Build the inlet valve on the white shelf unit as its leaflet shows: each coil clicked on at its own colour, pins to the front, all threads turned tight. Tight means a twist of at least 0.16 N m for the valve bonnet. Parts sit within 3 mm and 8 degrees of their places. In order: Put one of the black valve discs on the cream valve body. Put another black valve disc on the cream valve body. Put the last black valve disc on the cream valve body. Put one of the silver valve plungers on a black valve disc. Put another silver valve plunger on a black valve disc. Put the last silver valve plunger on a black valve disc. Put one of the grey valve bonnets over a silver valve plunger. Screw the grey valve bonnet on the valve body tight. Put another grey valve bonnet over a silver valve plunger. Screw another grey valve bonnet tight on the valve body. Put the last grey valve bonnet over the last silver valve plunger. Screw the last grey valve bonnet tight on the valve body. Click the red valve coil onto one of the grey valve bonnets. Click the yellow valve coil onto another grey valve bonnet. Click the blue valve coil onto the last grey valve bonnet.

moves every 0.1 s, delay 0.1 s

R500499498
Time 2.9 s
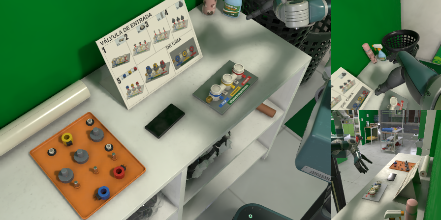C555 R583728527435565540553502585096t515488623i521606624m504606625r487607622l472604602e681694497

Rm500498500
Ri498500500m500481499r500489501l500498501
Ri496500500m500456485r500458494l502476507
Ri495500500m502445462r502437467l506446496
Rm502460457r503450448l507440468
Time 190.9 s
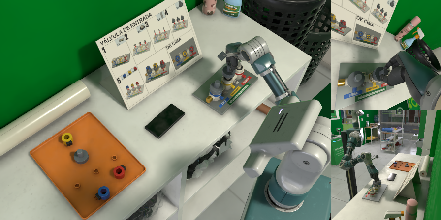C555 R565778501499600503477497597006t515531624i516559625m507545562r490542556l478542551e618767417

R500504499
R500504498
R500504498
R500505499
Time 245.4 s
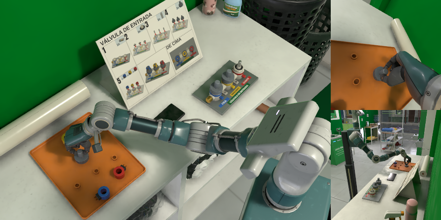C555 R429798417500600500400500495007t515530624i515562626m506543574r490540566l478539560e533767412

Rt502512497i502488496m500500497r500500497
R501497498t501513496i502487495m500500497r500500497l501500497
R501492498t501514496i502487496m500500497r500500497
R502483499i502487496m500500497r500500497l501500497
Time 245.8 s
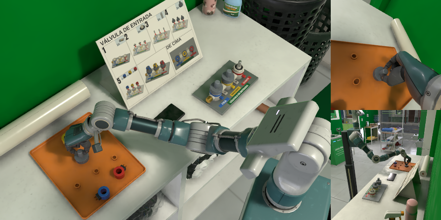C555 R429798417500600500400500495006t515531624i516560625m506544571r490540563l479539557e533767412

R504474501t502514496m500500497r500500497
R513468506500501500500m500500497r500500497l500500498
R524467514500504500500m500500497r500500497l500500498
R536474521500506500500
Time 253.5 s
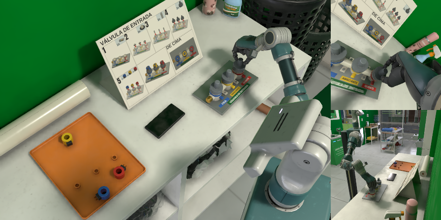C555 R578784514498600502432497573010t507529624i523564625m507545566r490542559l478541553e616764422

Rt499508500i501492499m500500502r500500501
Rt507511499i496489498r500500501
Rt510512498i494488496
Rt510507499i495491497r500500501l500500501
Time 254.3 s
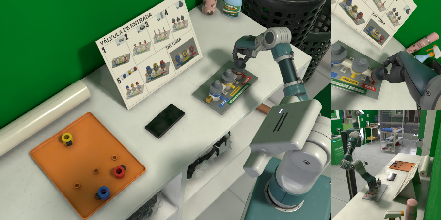C555 R578784514498600502431497573001t507536624i524558626m507545568r490542562l478541555e616764423

Rt511510496i495489495
Rt511511496i496488496
Ri497488496
Rt508513496
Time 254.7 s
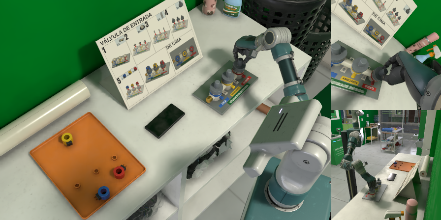C555 R578784515498600502431497573005t513533624i518561626m507545569r490542562l478541555e616764423

Rt503499500i498501500r500500501
Rt502496500i499504500
Rt502496499
Rt497497499i503503499
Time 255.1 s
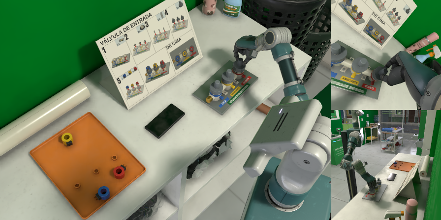C555 R578784514498600502431497573009t516530625i515564626m507545569r490542562l478541555e616764422

Rt491500500i509500500
Rt486504500i512496499
Rt488506500i511494500
Rt495508500i504493499
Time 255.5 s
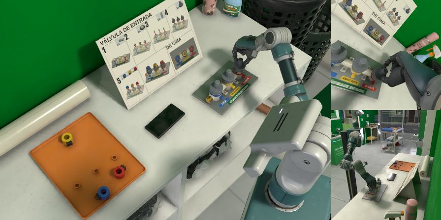C555 R578784514498600502432497573008t505530624i526563625m507545569r490542562l478541556e616764422

Rt504510499i497490498
Rt510512499i494487497
Rt511508499i495490497
hold
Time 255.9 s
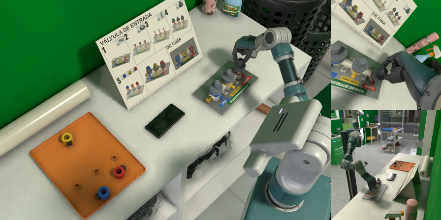C555 R578784514498600502432497573000t504538624i527556626m507545569r490542562l478541556e616764423

Rt510507498i495491496
Rt511508498i495491496
Rt511508497i494490496
Rt511510497i495490496
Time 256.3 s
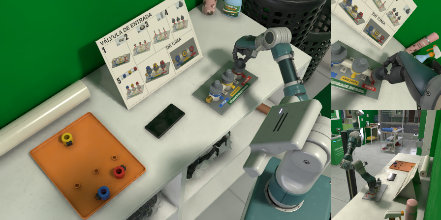C555 R578784514498600502431497573002t507535624i524559626m507545569r490542562l478541556e616764423

Rt511511496i495489495
Rt510512496
Ri498487496
Rt504500500i498500500
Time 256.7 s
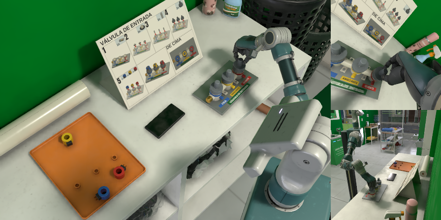C555 R578784514498600502431497573005t514533624i517561625m507545569r490542562l478541556e616764423

Rt503497500i499502500
Rt502495500i499504500
Rt499496499i501503499
Rt493499500i506501500
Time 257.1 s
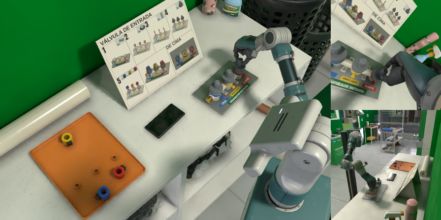C555 R578784514498600502431497573011t517529625i515564626m507545569r490542562l478541556e616764423

Rt488503500i511498500
Rt487506500i512494500
Rt492507500i507493500
Rt500509499i500491498
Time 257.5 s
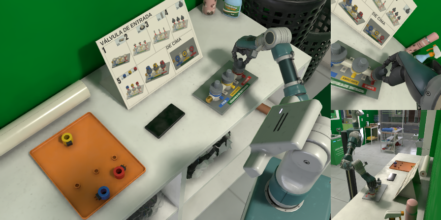C555 R578784514498600502432497573006t503532624i528561626m507545569r490542562l478541556e616764422

Rt507512499i495489497
Rt510512498i494487496
Rt510507499i495491497
Rt511507499
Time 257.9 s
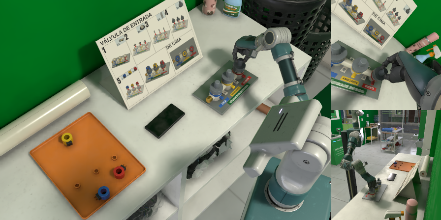C555 R578784514498600502431497573000t504538624i526557626m507545569r490542562l478541556e616764422

Rt511507498i495491496
Rt511508497i495490496
Rt511509497i495489496
Rt511510496i495489495
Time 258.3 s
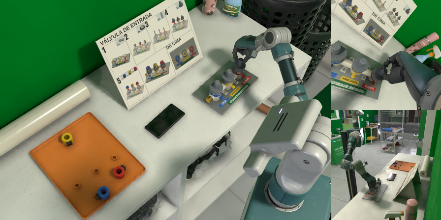C555 R578784514498600502431497573003t508535624i522560626m507545569r490542562l478541556e616764423

Rt510512496
Rt509513496
Rt508513496i500487496
Rt504498500i499501500
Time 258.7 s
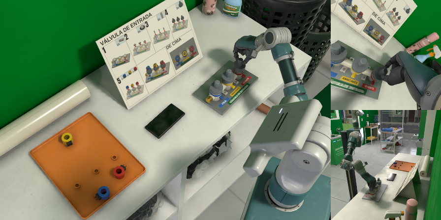C555 R578784515498600502431497573005t514533624i516561625m507545569r490542562l478541556e616764422

Rt503495500i499504500
Rt501495500
Rt495497500i504502500
R500500499t489501500i509499500
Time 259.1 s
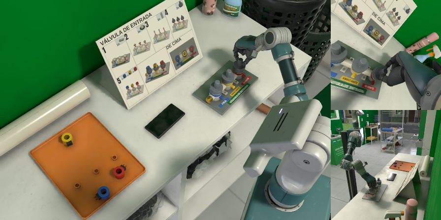C555 R578784514498600502432497573012t517528625i515565625m507545569r490542562l478541556e616764422

Rt486505500i512496500
Rt490507500i510494500
Rt497508499i503492499
Rt506511499i497489498
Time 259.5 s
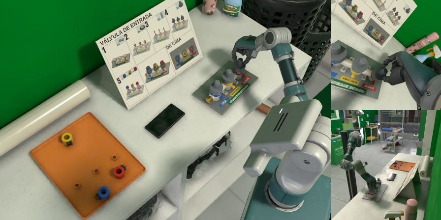C555 R578785514498600502432497573005t502533625i529560626m507545569r490542562l478541556e616764423

Rt510512498i494487496
Rt510508499i494490497
Rt510507499i495491497
Rt511507498i495491496
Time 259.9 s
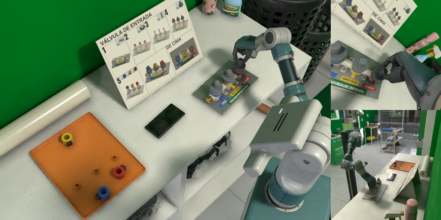C555 R578784514498600502431497573000t505537624i526557626m507545569r490542562l478541556e616764423

Ri495490496
Rt511509497
Rt511510496i495489495
Rt511512496i496489495
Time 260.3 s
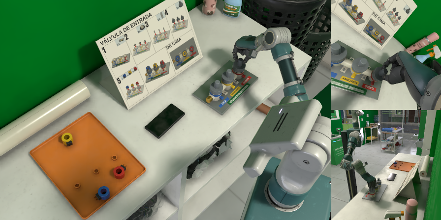C555 R578784515498600502431497573003t509534625i522559626m507545569r490542562l478541556e616764423

hold
Ri499487496
Rt504499500i498500500
Rt503496500i498503500
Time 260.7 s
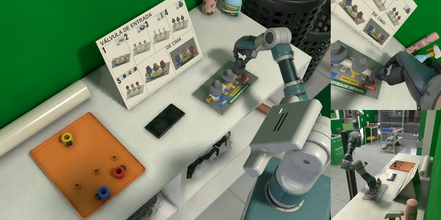C555 R578785515498600502431497573006t515533625i516561626m507545569r490542562l478541556e616764423

Rt502495500i499504500
Rt498497499i502503499
Rt491500500i507501500
Rt487504500i512497500
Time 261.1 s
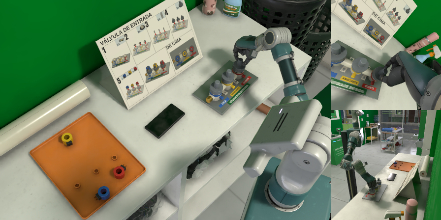C555 R578784514498600502432497573012t515528624i517565625m507545569r490542562l478541556e616764423

Rt487506500i511494500
Rt494507499i506493499
Rt503510499i499491498
Rt509512498i495488497
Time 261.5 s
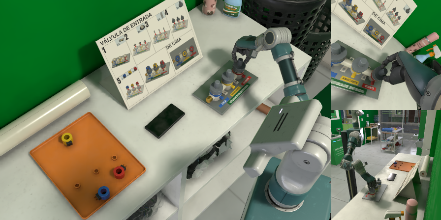C555 R578784514498600502432497573002t502534624i529559625m507545569r490542562l478541556e616764422

Rt510511498i494488496
Rt510507499i495491497
Ri495491497
Rt511507498i495491496
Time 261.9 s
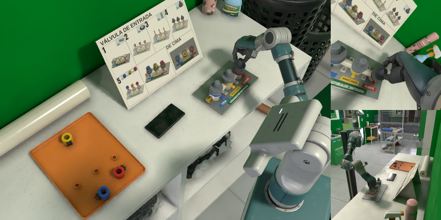C555 R578784515498600502431497573000t505537624i526558626m507545569r490542562l478541556e616764423

Rt511508498i494490496
Rt512509497
Ri495489496
Rt511512496
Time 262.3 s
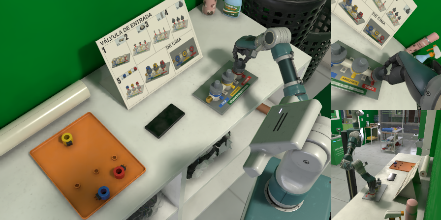C555 R578784515498600502431497573004t509534624i520560626m507545569r490542562l478541556e616764423

Rt511512496
Ri500487496
Rt505498500i498502500
Rt503495500i498505500
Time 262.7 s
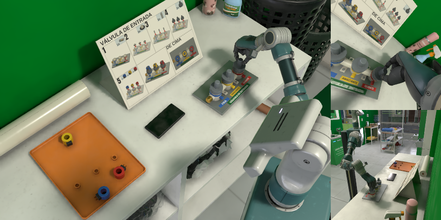C555 R578784515498600502431497573006t515532625i516562626m507545569r490542562l478541556e616764423

Rt500496499i499504499
Rt495498499i505502499
Rt489502500i511498500
Rt487505500i513495500
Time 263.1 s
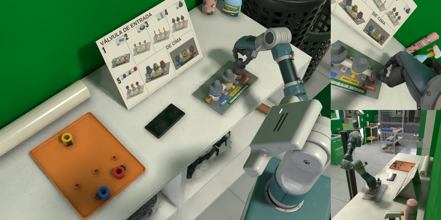C555 R578785514498600502432497573011t511529624i521565625m507545569r490542562l478541556e616764422

Rt490507500i508493500
Rt498508500i501492499
Rt506511499i495489497
Rt510512498i494487496
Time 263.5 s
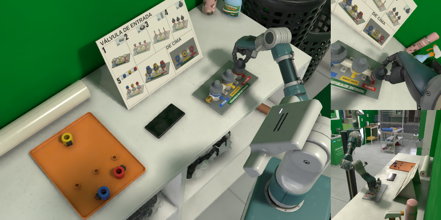C555 R578785514498600502432497573000t504537624i527557625m507545569r490542562l478541556e616764423

Rt510507499i495491497
Rt511507499
Rt511507498i496491496
Rt511508498i495490496
